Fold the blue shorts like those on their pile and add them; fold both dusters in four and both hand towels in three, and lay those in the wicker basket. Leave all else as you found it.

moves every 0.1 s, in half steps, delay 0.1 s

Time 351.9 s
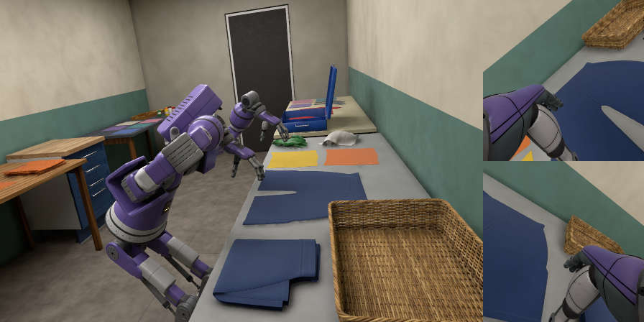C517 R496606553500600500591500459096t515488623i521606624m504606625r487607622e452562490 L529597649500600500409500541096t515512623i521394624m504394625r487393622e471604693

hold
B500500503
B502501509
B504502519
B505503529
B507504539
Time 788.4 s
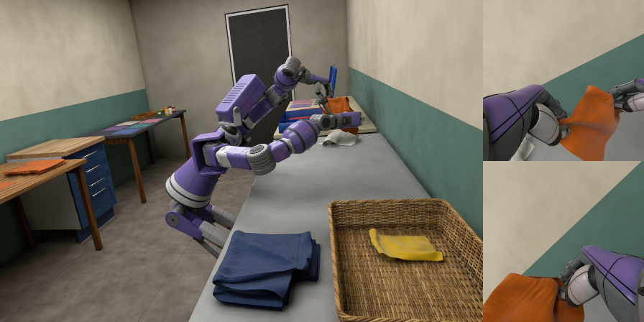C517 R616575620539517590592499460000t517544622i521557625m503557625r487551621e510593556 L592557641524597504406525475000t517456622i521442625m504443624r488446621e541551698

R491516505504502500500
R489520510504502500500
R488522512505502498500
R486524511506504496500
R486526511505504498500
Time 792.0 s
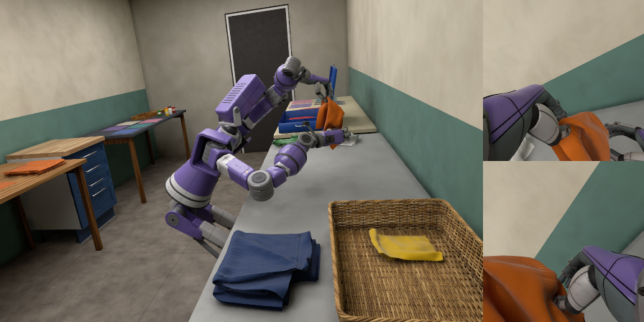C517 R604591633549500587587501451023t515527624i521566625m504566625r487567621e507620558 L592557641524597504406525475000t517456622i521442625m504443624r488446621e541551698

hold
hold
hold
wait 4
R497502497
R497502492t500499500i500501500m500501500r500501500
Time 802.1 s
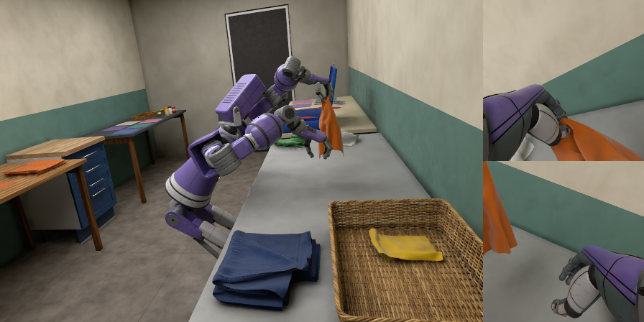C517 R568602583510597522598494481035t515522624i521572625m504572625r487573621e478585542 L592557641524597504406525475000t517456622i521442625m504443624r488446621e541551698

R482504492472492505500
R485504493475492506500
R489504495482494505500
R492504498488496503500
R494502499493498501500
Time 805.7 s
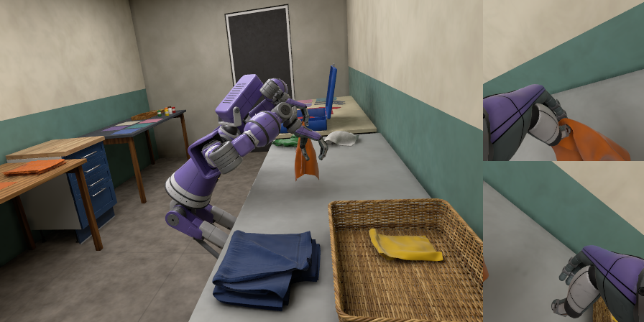C517 R563603580506600498599494489035t515522624i521572625m504572625r487573621e479583542 L562582639514599492403512477000t517456622i521442625m504443624r488446621e545555709

L499520506
L502520514
L505518522
L506516529
L507516534
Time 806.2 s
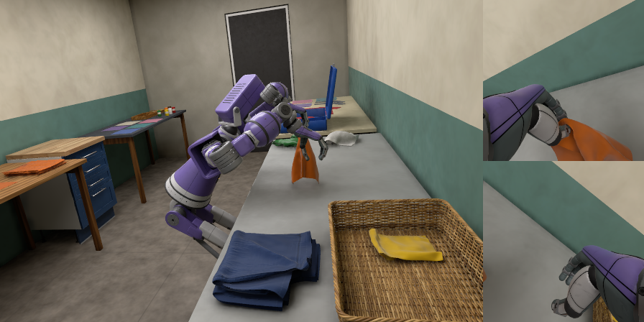C517 R563603580506600498599494489035t515522624i521572625m504572625r487573621e479583542 L562588642514599492403512477000t517456622i521442625m504443624r488446621e547558712

L508516535
L508514535
L507516532
L505518528502500501500
L506520525
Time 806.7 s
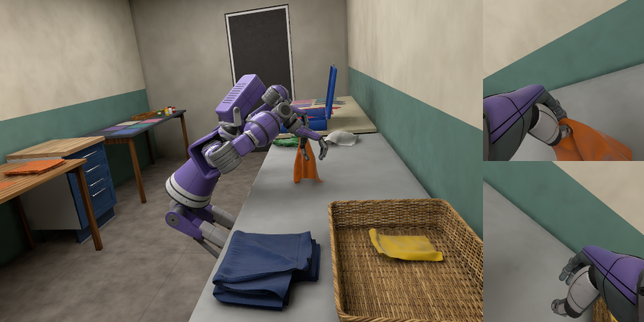C517 R563603580506600498599494489035t515522624i521572625m504572625r487573621e479583542 L564592651514599492403512477000t517456622i521442625m504443624r488446621e548561721

L506520525504502502500e499506530
L506520525
L505520527502502501500
L506520525502502501500
L504520524504504502500
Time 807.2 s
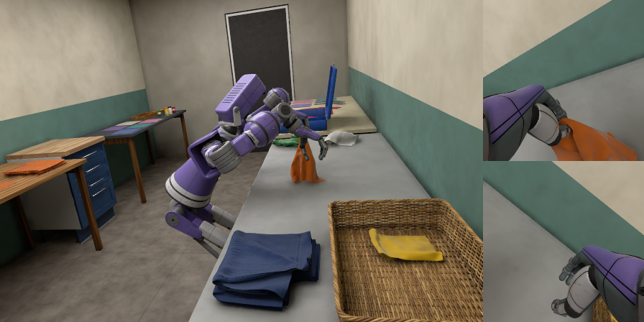C517 R563603580506600498599494489035t515522624i521572625m504572625r487573621e479583542 L565597658513599494403512479000t517456622i521442625m504443624r488446621e548564728

L504522524
L506522525502502501500
L506522525502502501500
L505522522504502502500
L505524522504502502500
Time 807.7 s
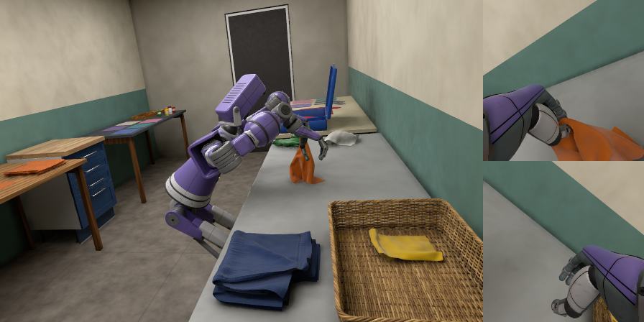C517 R563603580506600498599494489035t515522624i521572625m504572625r487573621e479583542 L567604665512599496402511482000t517456622i521442625m504443624r488446621e548570736

L505522522502502501500
L504524524501504503500
L504524524
L505524522502502501500
L505522522504502502500
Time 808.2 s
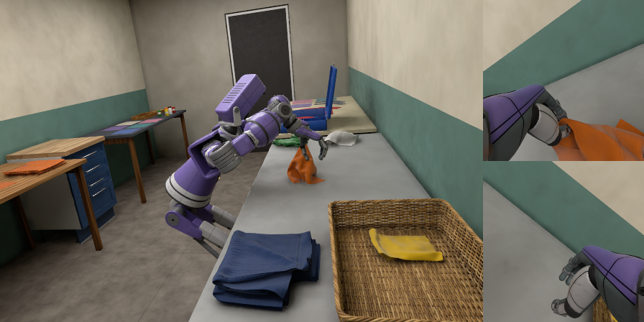C517 R563603580506600498599494489035t515522624i521572625m504572625r487573621e479583542 L568610671511599497402510484000t517456622i521442625m504443624r488446621e547574743

L505522522504504502500e490508526
L506524525502504501500
L505522522500504500500
R500500500 L505524522499504502500
L505524522501504503500
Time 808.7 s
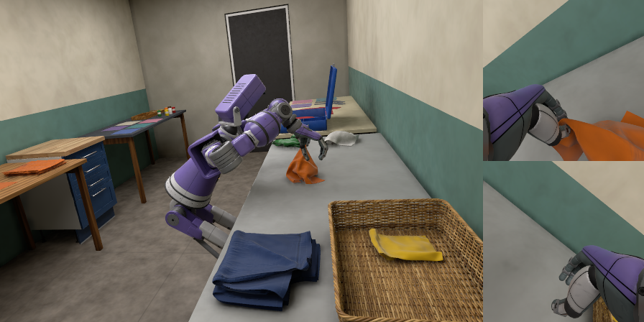C517 R563603580506600498599494489035t515522624i521572625m504572625r487573621e479583542 L569615676510600498401509488000t517456622i521442625m504443624r488446621e545577749

L505524522501504503500
L503524521502506501500
L503524521502506501500
L506524520
L506526520499504502500
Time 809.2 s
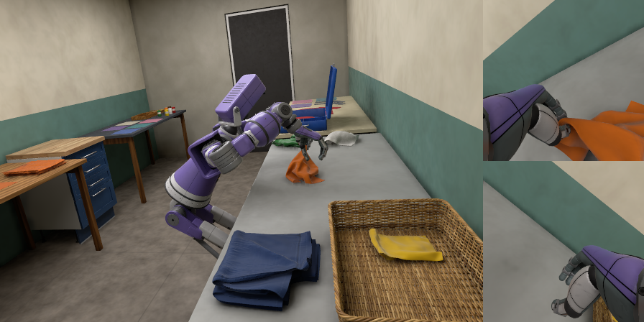C517 R563603580506600498599494489035t515522624i521572625m504572625r487573621e479583542 L570622682508600499401508492000t517456622i521442625m504443624r488446621e542582756

L503526521501504503500
L505526522501504503500
L504526520501506503500
L506524520
L505524522500504500500
